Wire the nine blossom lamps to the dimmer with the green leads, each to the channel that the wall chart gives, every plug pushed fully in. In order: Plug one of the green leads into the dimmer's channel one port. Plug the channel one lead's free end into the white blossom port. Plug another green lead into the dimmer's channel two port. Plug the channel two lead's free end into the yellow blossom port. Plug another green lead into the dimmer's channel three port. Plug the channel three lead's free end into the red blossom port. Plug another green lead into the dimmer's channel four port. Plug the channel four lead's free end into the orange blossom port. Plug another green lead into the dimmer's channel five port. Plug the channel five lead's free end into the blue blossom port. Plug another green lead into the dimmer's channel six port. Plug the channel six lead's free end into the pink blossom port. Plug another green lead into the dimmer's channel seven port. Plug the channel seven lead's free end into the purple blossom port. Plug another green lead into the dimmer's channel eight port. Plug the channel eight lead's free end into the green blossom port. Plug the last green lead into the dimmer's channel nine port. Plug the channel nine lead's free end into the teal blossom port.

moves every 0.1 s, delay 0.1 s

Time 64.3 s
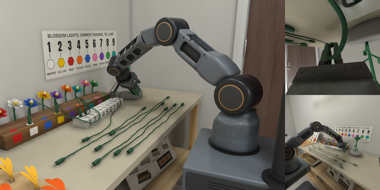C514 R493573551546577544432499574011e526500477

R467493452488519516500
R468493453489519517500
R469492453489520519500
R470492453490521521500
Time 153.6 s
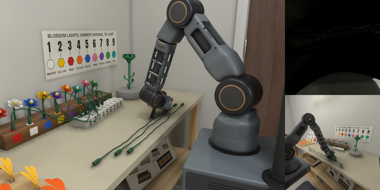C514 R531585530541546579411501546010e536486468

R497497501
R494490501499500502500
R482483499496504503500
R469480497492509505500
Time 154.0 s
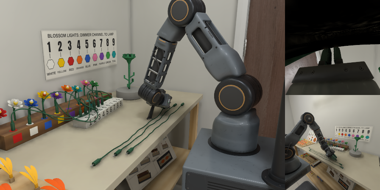C514 R527581530542549577412500548010e538484465

R456481498487515509500
R451486498483519512500
R450489498481522515500
R451489498482523518500
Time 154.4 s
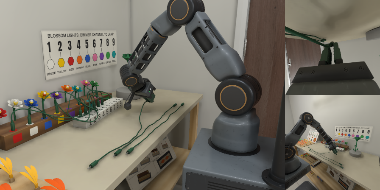C514 R508574529549571551428500570010e535485465

R455489499483523520500
R459490500485524522500
R463491500487525524500
R467492500489525524500
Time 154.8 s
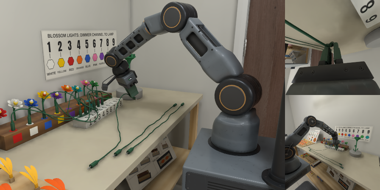C514 R490570529534593517457499590011e532491470

R471493500491526526500
R475495499493526527500
R480496498496526528500
R482497498498527528500
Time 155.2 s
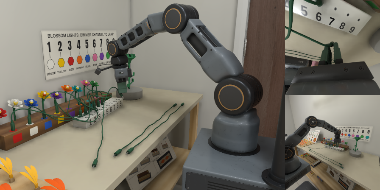C514 R478567528498600501493499600011e535489472

R482500499501527528500
R482503500503525526500
R479508502504521521500
R478510505504516515500
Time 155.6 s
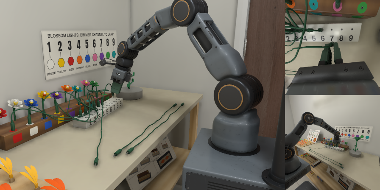C514 R470568528464592511528500596011e540484469

R482511505503509509500
R489508503
R494504502
R497502501500501500500
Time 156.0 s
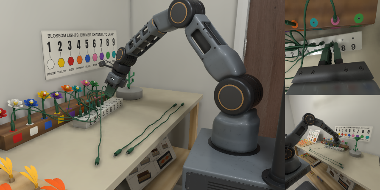C514 R464571530457589516535500594011e537486470

hold
hold
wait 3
R500501500
R501503500
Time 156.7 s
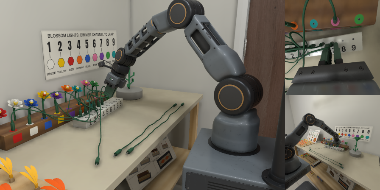C514 R463571530457589517536500593011e537487470

R501506500500500501500
R501506500
R500506500
R500505500
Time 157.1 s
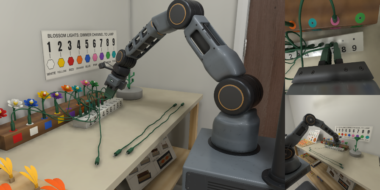C514 R464574530456588517536500593011e537487471

R500506500
R501508500
R501508500
R501507500500500499500
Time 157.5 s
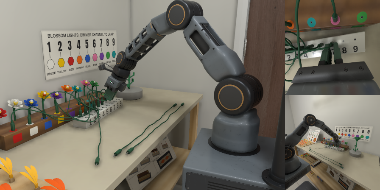C514 R463576530456588517536500593011e536488471

R501508500
R501510500
R501509500
hold
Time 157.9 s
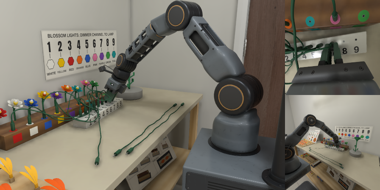C514 R463577530455588517536500593011e536488472

hold
R501504500
R500501500499500498515
R500500500499500498509
R500500500500500499500
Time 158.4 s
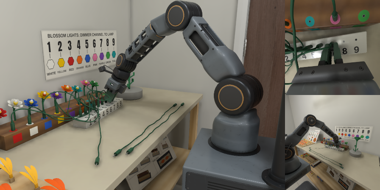C514 R463577530456588517536500593011e536488472

hold
hold
hold
hold
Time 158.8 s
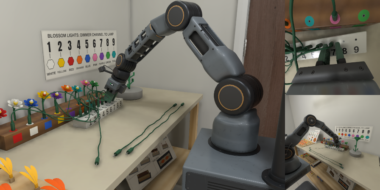C514 R463577530457589517536500593020e536488472

hold
R503494498
R505485496
R508470491499502498500
R509459485497504494500
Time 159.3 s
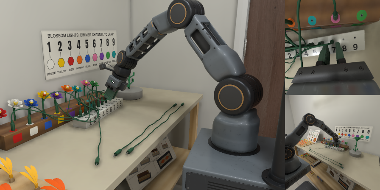C514 R465571528458589517537500593020e539485468

R508451474495508490500
R505450463493511486500
R504459452490514482500
R502471445488517480500
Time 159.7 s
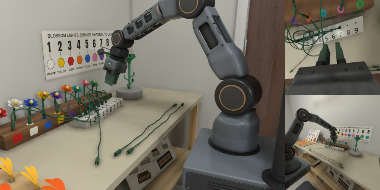C514 R468551513478597512551501586020e543478458

R501488441486518479500
R500500440484518480500
R500509440482518481500
R500514440481518482500
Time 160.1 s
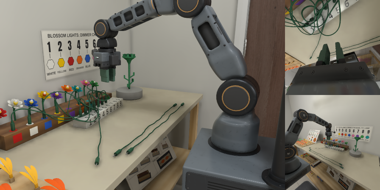C514 R469549488507600493572500569020e537479454

R500519441481518484500
R499521442480517485500
R499522443479517487500
R499524444478518488500
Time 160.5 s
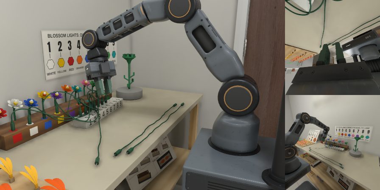C514 R468556467521592466586500551020e532482453

R500525446478518490500
R499525445477518492500
R499524446476518493500
R499523449476518494500
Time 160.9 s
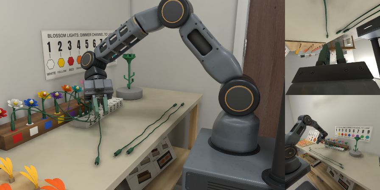C514 R468568441518570430597500525020e525487452

R500521456479516496500
R500518466483513498500
R500515478488509499500
R500512489494505500500
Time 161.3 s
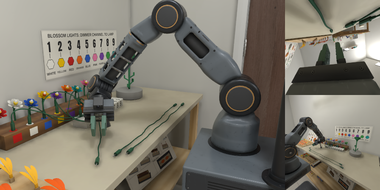C514 R468576426506549413600500506020e521491451

R500507496498502500500
R500504499499501500500
hold
R500500500
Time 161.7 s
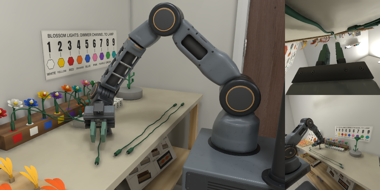C514 R468578425504547412600500504020e520492452

hold
hold
hold
R501501493
R502502486
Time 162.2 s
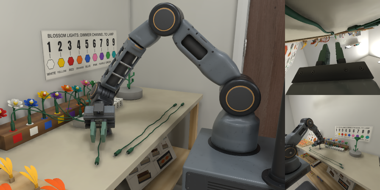C514 R468578424504547412600500504020e520492451

R502505477500499500500
R503509471
R503514475
R502516484
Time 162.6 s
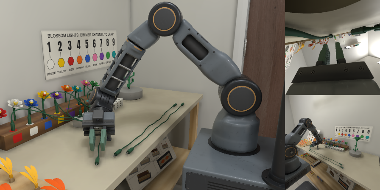C514 R469581413505547412600500505020e518492446

R501514492
R501510497
R500505500
hold
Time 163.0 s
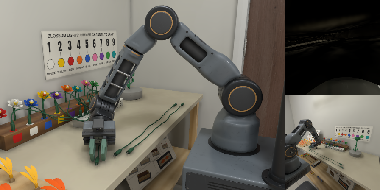C514 R469585411504547412600500505019e516495446

hold
R499502500501500500481
hold
hold
hold
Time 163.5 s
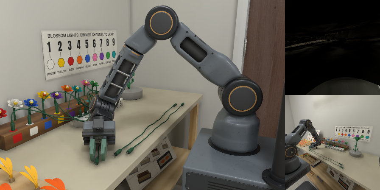C514 R469585411505547412600500505019e516495445

hold
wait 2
R500502500500500499500
R500502500
hold
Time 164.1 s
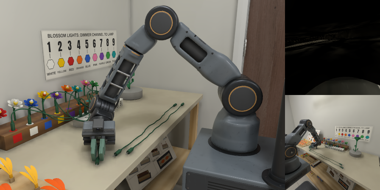C514 R469585411505547412600500505011e516495446

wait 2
R499495501501499500500
R498487505503498500500
R492478515508495501500
R485472526514490502500
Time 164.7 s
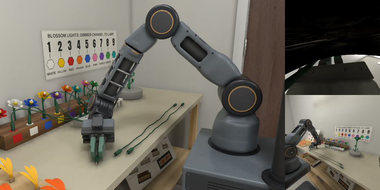C514 R468582413507550414600500507011e519492446

R479471535519486503500
R476470542523485505500
R476471545523485506500
R476470545523484507500
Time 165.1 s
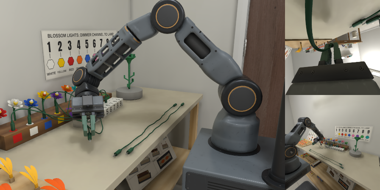C514 R459569428518573434596501527011e521490446

R476471545522484508500
R477472545522484510500
R478474545521484511500
R477474545521484513500
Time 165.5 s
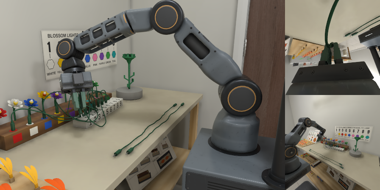C514 R450557448519592465588500548011e520491447

R478476546520484514500
R479478547519483515500
R479483548518483516500
R479487549518483518500
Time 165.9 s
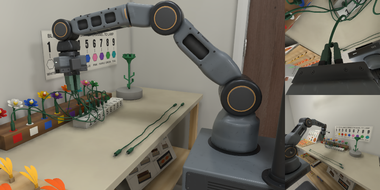C514 R442548465506600492576501565011e520491448

R481496548517483519500
R482507548516484520500
R484525543513485519500
R487540537511487517500
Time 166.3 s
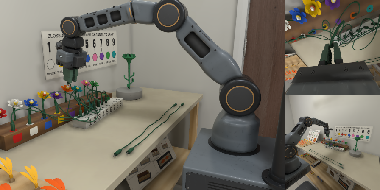C514 R432547488474595517555500583011e524489453

R492546524507492512500
R497543512504496507500
R499531504
R500519501
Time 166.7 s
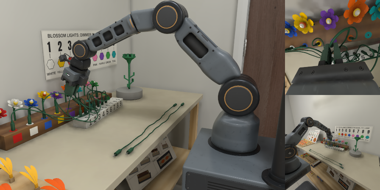C514 R429564497459589521546500589011e522491456

R501510500500499500500
R501505500
hold
hold
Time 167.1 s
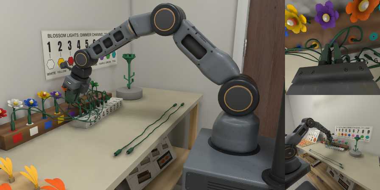C514 R429568497458588521545500589011e522492456

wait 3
R502503501
R503505500
R496505499
R487503498
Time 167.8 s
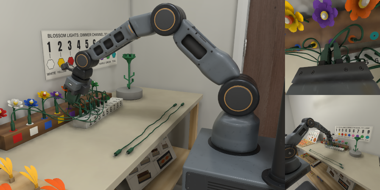C514 R429569497458588521545500589011e521492456

R482503497
R483502496
R486500497
R491500498
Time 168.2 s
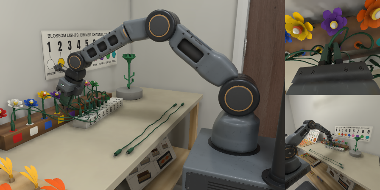C514 R422570495459589521545500589011e517497456

R500499500
R507497502
R514496503
R517498503
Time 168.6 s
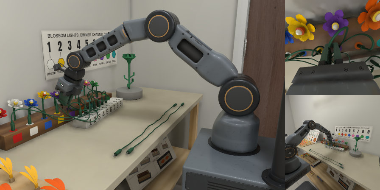C514 R424569496458588521545500589011e518495456

R514499503
R509499502
R505500501
R503500500
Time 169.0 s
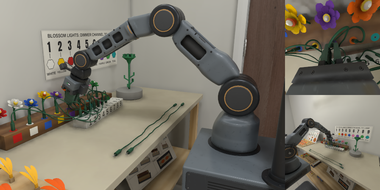C514 R429569497458588521545500589011e521492456

hold
hold
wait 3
R499500501500500499500
R499501501499500498500
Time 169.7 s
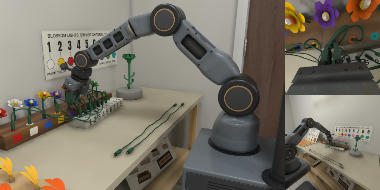C514 R429569497459589521545500589011e521492456

R499502500498500498500
R500503500
R500504500
R500505500
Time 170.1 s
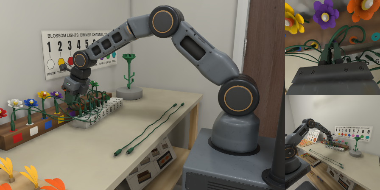C514 R429570497460590520545500589011e520493457

R500505500
R501506500
R501507500
R501507500
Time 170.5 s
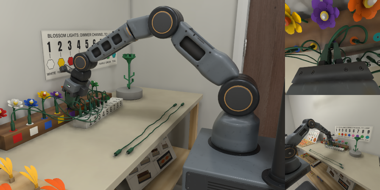C514 R429572497460589520545500589011e520494457

R501507500
R501509500
R501510500
R501511500
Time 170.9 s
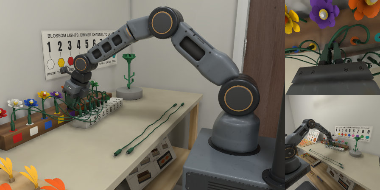C514 R429573497459589520545501589011e520494457

R501511500
hold
hold
R501508500
R500505500
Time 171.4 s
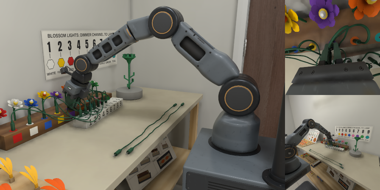C514 R429573497458589520545501589011e520494457

R500499500
R501493500
R500489500
R500486500
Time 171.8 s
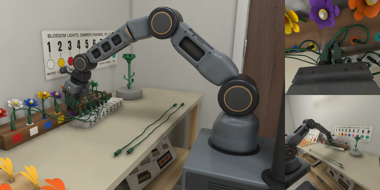C514 R429572497461590519545500589011e520494457

R500489501501494500500
R501496501500487500500
R501500502500479500500
R501499502500474500500
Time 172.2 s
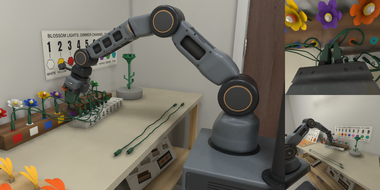C514 R429569497458590513528500596011e521493458

R501499503500472501500
R501498503500473501500
R500499502500480500500
R500499500500488500500
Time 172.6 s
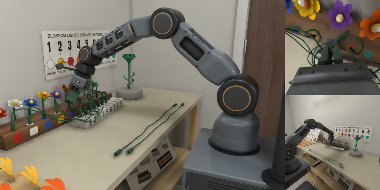C514 R429568498456590497492500600011e521495462

R500500500500494500500
R500499501500497500500
hold
hold
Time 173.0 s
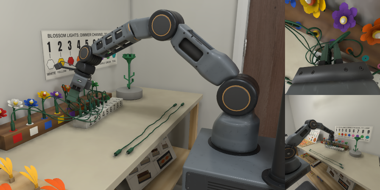C514 R429568498456590494486500599011e521496463

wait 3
R501502500
R502504500
R502505501
R501505501
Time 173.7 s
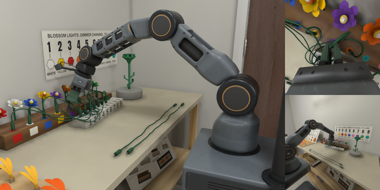C514 R430569498456590494486500599011e521496463

R500503500
R498501499
R495500499
R492500498
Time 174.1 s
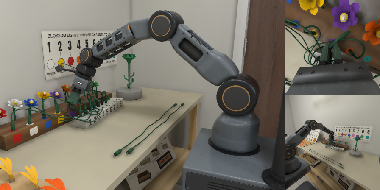C514 R430570498456590494486500599011e521496463

R490500494
R489500490
R488500489
R489500490
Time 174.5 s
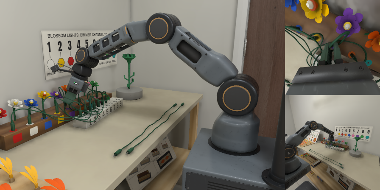C514 R425570495456590494486500599011e518499462

R492500493
R494500495
R496500497
hold
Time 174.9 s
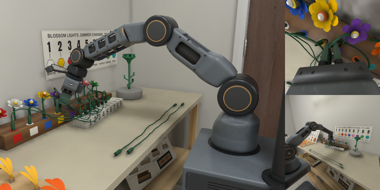C514 R422570493456590494486500599011e516500461

hold
R500500500
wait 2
R502499502
R505499504
R509498507
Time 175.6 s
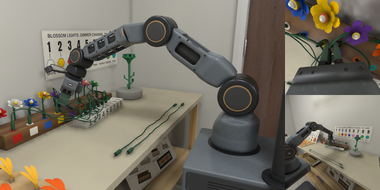C514 R422570493456590494486500599011e517500462

R512498509
R513498510
R512499509
R509499507
